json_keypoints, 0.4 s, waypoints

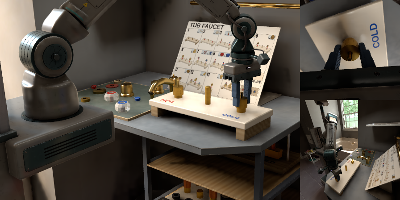R 531 -300 94, 0 0 -100, -98 22 0, 34. Base. Camera -557 -961 496, 69 66 -30, 68 -73 -4
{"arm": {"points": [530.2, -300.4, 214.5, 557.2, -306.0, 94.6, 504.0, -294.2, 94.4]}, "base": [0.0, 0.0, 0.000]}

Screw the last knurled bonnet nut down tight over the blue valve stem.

{"arm": {"points": [531.0, -300.2, 213.4, 536.9, -308.6, 93.4, 526.2, -291.7, 93.3]}}
